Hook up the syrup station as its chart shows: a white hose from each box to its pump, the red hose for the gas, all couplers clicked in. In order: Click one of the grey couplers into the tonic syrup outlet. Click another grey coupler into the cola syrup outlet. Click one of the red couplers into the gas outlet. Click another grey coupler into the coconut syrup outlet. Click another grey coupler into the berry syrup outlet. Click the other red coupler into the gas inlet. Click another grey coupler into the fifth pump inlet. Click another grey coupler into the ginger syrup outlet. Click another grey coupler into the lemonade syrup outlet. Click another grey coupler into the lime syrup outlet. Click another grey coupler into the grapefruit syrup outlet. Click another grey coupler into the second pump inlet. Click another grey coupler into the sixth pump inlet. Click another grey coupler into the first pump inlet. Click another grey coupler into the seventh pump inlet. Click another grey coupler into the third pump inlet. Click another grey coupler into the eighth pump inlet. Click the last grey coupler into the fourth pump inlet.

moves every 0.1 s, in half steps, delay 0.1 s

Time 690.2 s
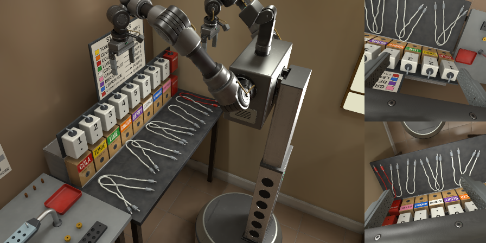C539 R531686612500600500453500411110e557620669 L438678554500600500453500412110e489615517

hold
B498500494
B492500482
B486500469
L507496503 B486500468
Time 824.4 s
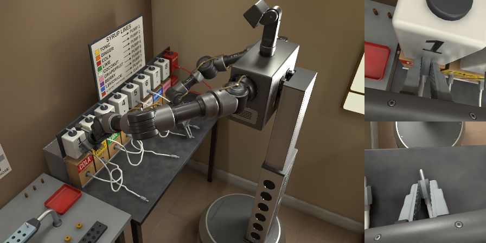C539 R512828617537591481470492405017e534726644 L385774530446580528546500589017e465689475

L508496499500500500512
hold
hold
L502498500
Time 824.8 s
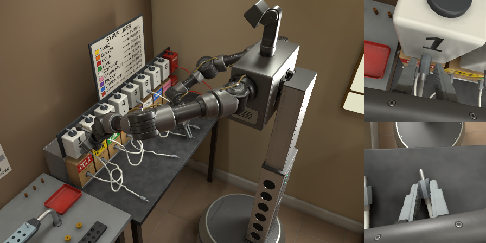C539 R512828617536591481470492405017e534726644 L386773529446579528546500589029e465688474

hold
R502490500500500498500 L504498497
R506468497 L519486491
R510434499500494500500 L543476479
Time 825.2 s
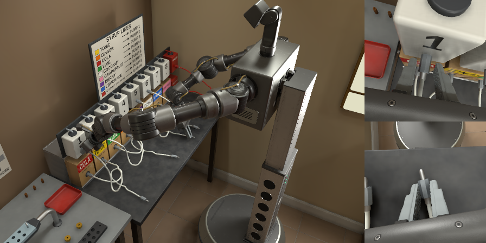C539 R512826617537591481470493405017e534725645 L387773529446580528546500589029e466688473

R512398500500480500500 L574476469500496500500
R511380508500462502500e480406539 L593486462499480496500
R508386513502440502500e474398504 L595502462497454492500
R503404520503426506500e474402488 L582512466496432486500
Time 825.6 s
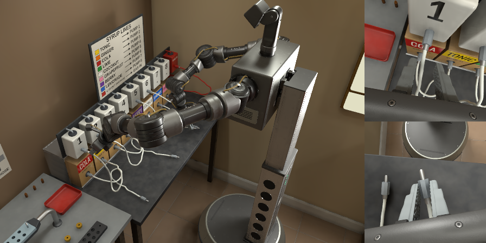C539 R514806619538592490491493401017e531709653 L402770523445581521534499594029e473687462

R496420525501418508500e479412483 L565518474497422482500
R489428534498416512500e488412498 L554520480499418478500
R485434539496416513500e493416505 L550522483500416474500
R480438543496416513500e499416510 L550524483502414473500
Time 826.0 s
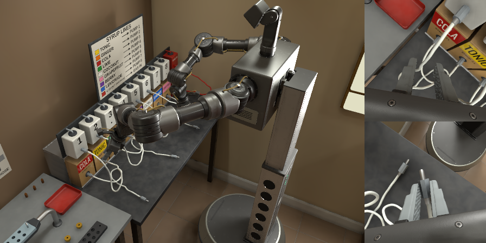C539 R513792624532594509544494411017e529693652 L414774518452588494484498599029e467684471

R477446548494416513500e507422517 L550526481506414473500e468498567
R473450552493416509500 L548530481511414476500e476502554
R470456557495416507500 L548532481511412480500
R467464562501416504500 L548536485510412484500
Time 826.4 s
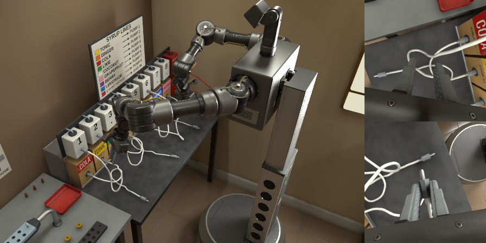C539 R508782633517597519585495447017e530679656 L423779514474594479434499575029e462685481

R465468562505414503500 L544536485509412491500
R463472562508416501500e510466515 L542540486503412495500e488514528
R463478562512416500500e511474519 L542542484498412500500e489514534
R461482562515416504500e512482525 L541542488494414501500e485518539
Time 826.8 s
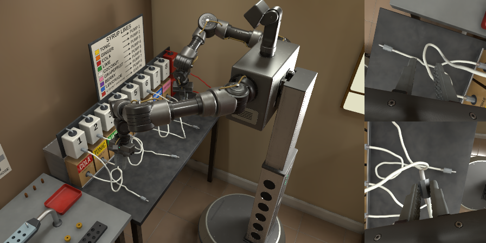C539 R501777645503596529600497499017e532672658 L431786512492596473404500528029e460688486

R459486567517414506500e517486536 L541544488490414499500e489522546
R459486565517416508500e525500559 L537546489486414498500e487526550
R459488563516416510500e534510578 L535546489486412498500e487534546
R453492566514416512500e546516592 L535548491487412496500e494536541
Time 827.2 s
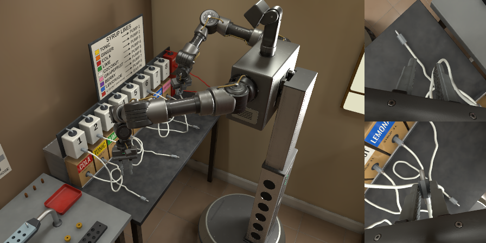C539 R494775655484592535589498545017e534670664 L437794510508594466402500479029e458691492

R445494569508418513500e558518605 L535550491489414496500e496538529
R436496574505428509500e561526600 L535558489493420497500e502544512
R423498578501444506500 L537572489498430498500
R418500573501464504500 L533578489500446500500
